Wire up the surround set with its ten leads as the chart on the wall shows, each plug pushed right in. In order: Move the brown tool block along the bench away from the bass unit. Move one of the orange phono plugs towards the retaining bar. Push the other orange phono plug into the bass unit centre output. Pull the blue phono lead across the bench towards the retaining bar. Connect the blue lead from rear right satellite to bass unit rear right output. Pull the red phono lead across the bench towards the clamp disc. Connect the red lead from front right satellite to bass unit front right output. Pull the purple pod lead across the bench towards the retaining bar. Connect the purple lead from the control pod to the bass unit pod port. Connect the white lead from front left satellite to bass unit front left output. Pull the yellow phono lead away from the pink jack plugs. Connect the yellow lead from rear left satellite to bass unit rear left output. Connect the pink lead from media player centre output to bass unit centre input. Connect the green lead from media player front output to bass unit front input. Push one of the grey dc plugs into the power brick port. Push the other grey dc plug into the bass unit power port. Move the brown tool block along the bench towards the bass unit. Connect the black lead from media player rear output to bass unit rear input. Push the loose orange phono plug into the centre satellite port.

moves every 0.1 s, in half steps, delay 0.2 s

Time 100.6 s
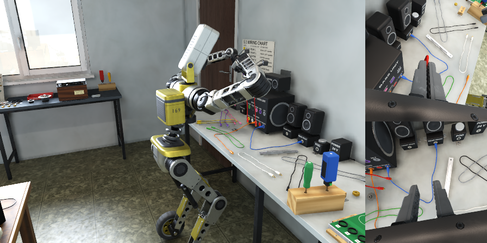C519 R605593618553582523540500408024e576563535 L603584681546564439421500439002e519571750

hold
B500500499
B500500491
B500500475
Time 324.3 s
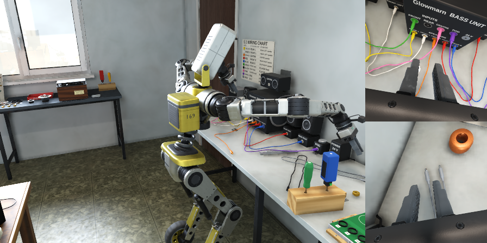C519 R697649541544582464437500423023e614585524 L582607696552582524542500409023e500569731

hold
hold
hold
R516518487
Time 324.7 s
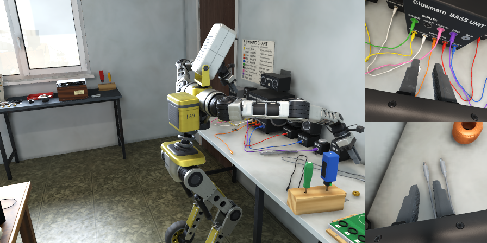C519 R697658542544582464437500423023e615589526 L582607696552582524542500409023e500569731

R533536474500498500500e511514522
R535544471e512520525
R530542477
R521542483
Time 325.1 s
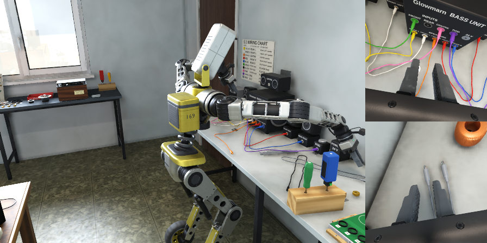C519 R700662539544582464437500422023e617591528 L582607696552582524542500409023e500569730

R514538490
R506528495
R501520498
R500512500
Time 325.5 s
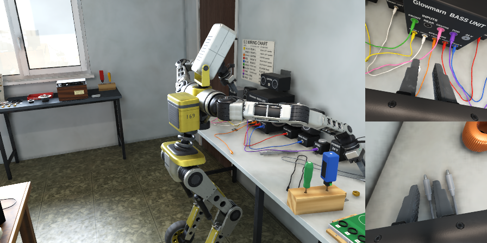C519 R705671535544582464438500422023e619597533 L582607696552582524542500409023e500569730

hold
R500504500
R500504500500500500477
hold
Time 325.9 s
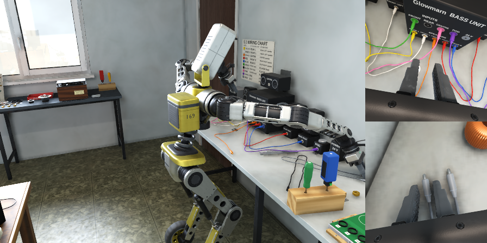C519 R706674535544582464437500422023e619598534 L582607696552582524542500409023e500569731

hold
hold
R499498502
R494470505500498500500
R489436509500494500500
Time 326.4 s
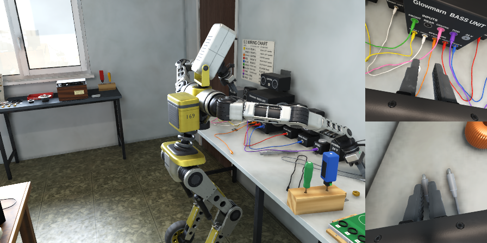C519 R706674535545582464437500422010e619598534 L582607696552582524542500409023e500569731

R485412514500488500500
R485408521500480500500
R479412530500472500500
R473420539500466500500
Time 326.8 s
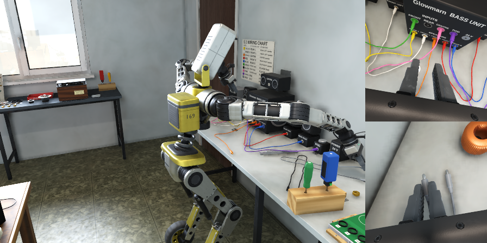C519 R704662537546582467442500419010e617591528 L582607696552582524542500409023e500569731

R462436551500464500500
R453452560500464500500e474476467
R443472568499464502500e478484472
R436490575501464503500
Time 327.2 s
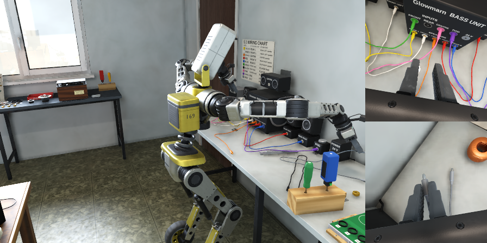C519 R697645546553582479463500407010e610584518 L582607696552582524542500409023e500569730

R439506577502466501500
R446522574500464500500
R460542565500464500500
R476560556502464501500
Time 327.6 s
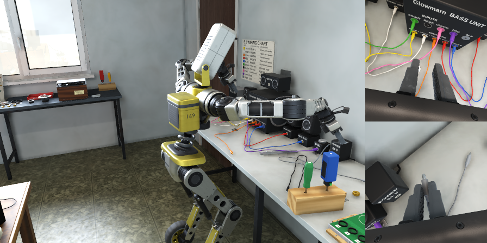C519 R684641562557582494489500401010e606583513 L582607696552582524542500409023e500569731

R492580546502464501500
R505592535500466500500
R511586527500472500500
R510568521500478500500
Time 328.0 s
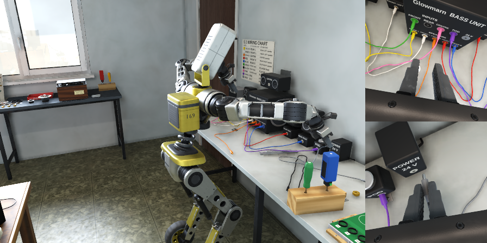C519 R679654575556582509517500401010e608587514 L582607696552582524542500409023e500569731

R505538511500486500500
R502512501
hold
hold
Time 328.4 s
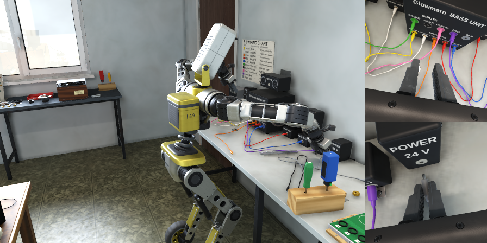C519 R680668579554582519533500406010e611592518 L582608696552582524542500409023e500569731

hold
R512498504
R521496508
R521498508
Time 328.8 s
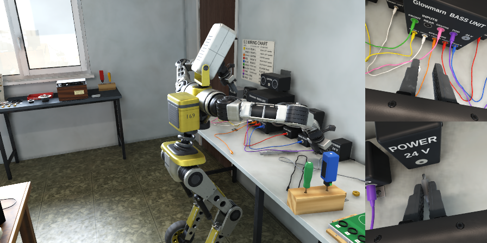C519 R680668579554582519533500406010e611592518 L582607696552582524542500409023e500569731

R518498505
R514500505
R508500503
R506500502
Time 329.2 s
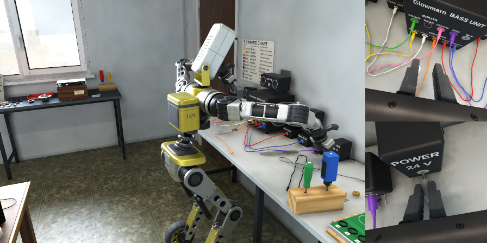C519 R685668581554582519533500406010e613592521 L582607696552582524542500409023e500569731

R508500503
hold
hold
hold
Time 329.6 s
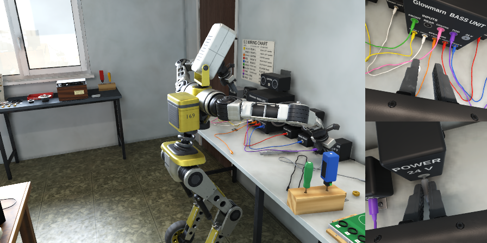C519 R686668581553582519533500406010e613592522 L582607696552582524542500409023e500569731

R509500504
R514500505
R517500507501500498500
R520500506
R520500506
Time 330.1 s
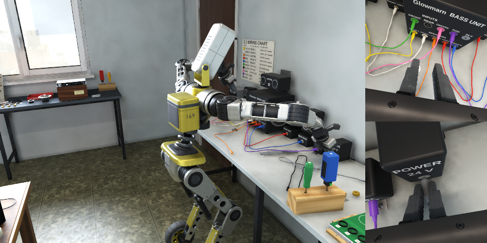C519 R686668581553583518533500406010e614592523 L582607696552582524542500409023e500569731

R521500508
R521498508
hold
R514498505
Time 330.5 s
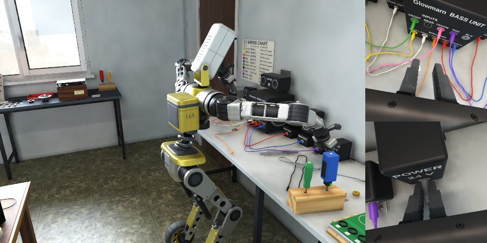C519 R687668582552583518533500406010e615592524 L582607696552582524542500409023e500569731

R506498502502500494516
R505498503
R503500502
hold
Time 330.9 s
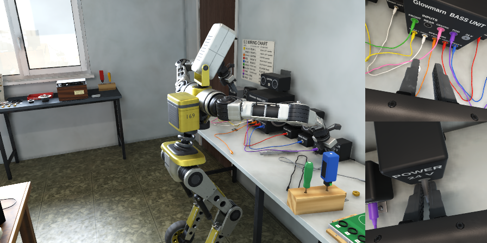C519 R688668582553583518533500406019e614592524 L582607696552582524542500409023e500569731

R497496498
R483476493
R469452488
R461440485
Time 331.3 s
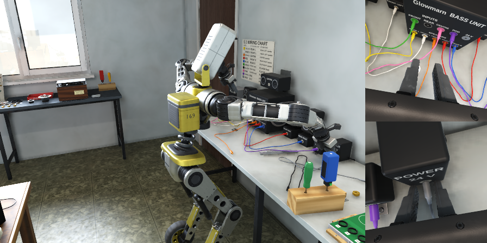C519 R688668582554582519533500406026e614592523 L582607696552582524542500409023e500569731

R463444487
R479468492e483486479
R494490498
hold
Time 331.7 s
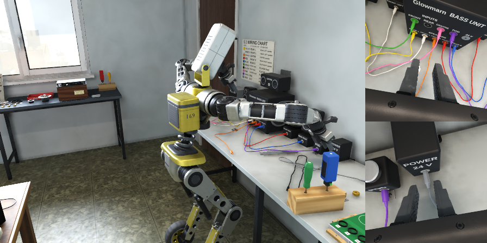C519 R680656579554582519533500406026e609589515 L582607696552582524542500409023e500569731

hold
R504502476500516500500 L509514516
R510504451500532500500 L517530531
R513506443500536500500 L523538538
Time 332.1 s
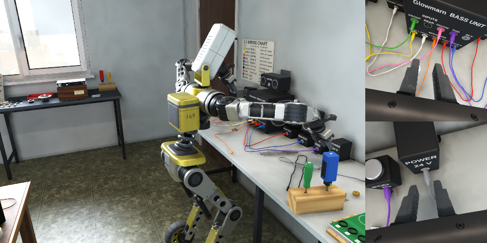C519 R680655579554582519533500406026e608588514 L582607696552582524542500409023e500569731

R513504443500536500500 L523536538
R513504443500538500500 L521536536
R512504445500538500500 L521534536
R512504445500538500500e500498500 L521534536
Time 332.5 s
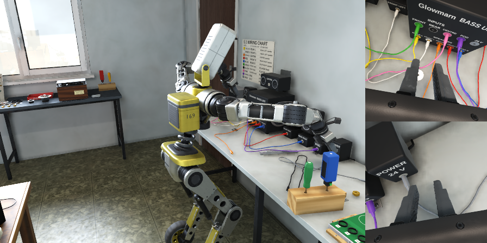C519 R682656567557582505508500400026e607589512 L587615703552582524542500409023e499574732

R513504443500538500500e504496505 L521534536
R514502444500536500500 L521536536500502500500
R513504446500536500497 L521534536
R512504445500538500500 L519530533
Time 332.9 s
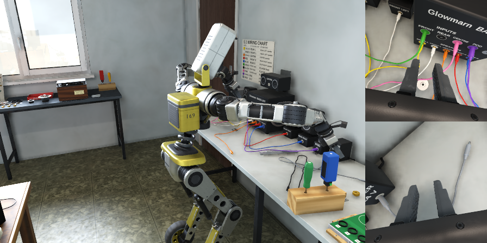C519 R685657555556582488479500402026e606589512 L591622711552582524542500409023e500578733

R512504445498538499500 L517528529
R512504445498536499500 L515524525
R510504446500534500500 L514520522
R507502469500522500500 L508512513
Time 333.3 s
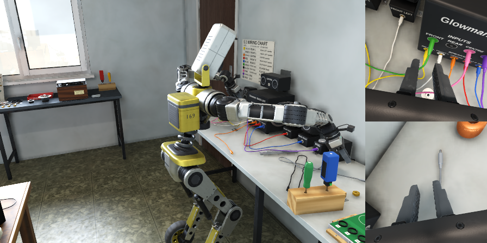C519 R687657543551582473453500412023e607589513 L596629719552582523541500409023e501581734

hold
R500500500
hold
hold
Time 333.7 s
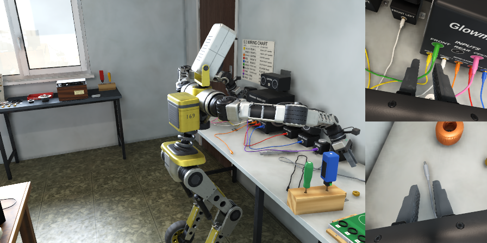C519 R689658536545582465439500421023e609590515 L597632722552582523541500409023e501581734

hold
R516518487
R534536475
R537544472
R530542477500502500500
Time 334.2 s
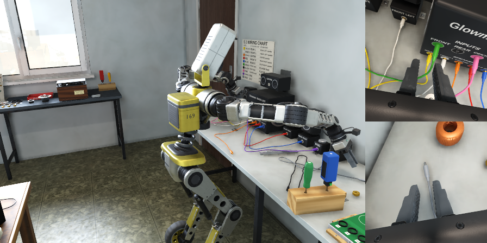C519 R690659535546582465439500421023e609591515 L597632722552582523541500409023e501581734

R523540482e517514524
R514538490
R508530496
R501520498
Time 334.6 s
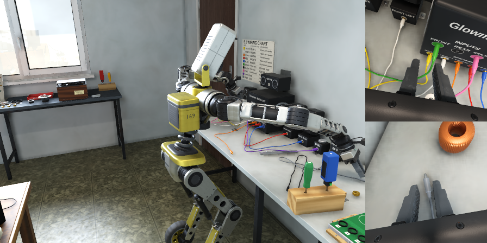C519 R697669529545582464438500422023e613594521 L597632722552582523541500409023e501581734

R499510502
R500504500
R500504500
hold
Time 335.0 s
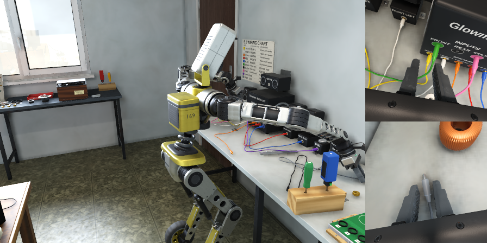C519 R698674529545582464438500422023e614596522 L597632722552582523541500409023e501581734

R500504500500500500477
hold
hold
hold
R499498502
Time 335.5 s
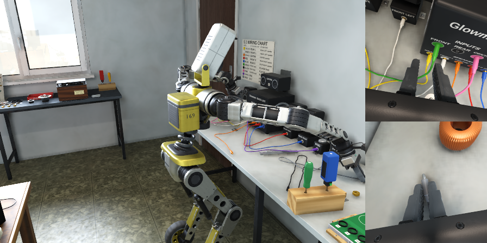C519 R698674529545582464438500422010e614597522 L597632722552582523541500409023e501581734

R492470504502498501500
R480436511502496501500
R463420518501494503500
R447422524502492504500
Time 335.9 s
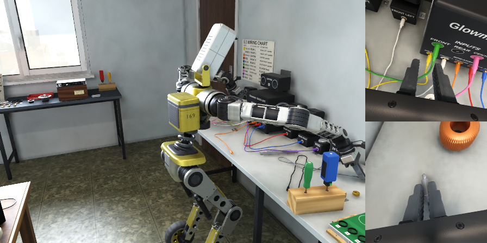C519 R697669529545582465439500421010e613595521 L597632722552582523541500409023e501581734

R435424528502488504500
R428426530504486505500
R427428532503486507500
R427428532503486507500
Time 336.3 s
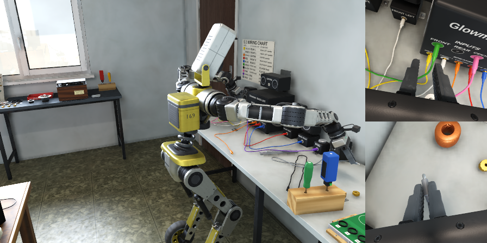C519 R684652535546583470445500416010e605589510 L597632722552582523541500409023e501581734

R427428532503486507500
R427430532503486507500
R424432535503484507500
R424434540501484506500
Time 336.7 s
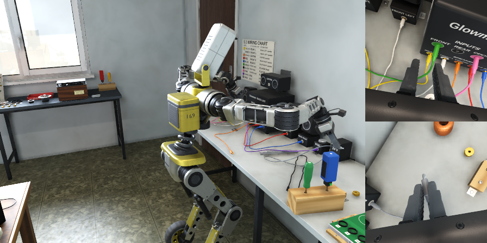C519 R668636542546586477455500411010e596588502 L597632722552582523541500409023e501581734

R425440548501484506500
R426448558501484506500e504476508
R427458566501482506500
R429466575501482506500
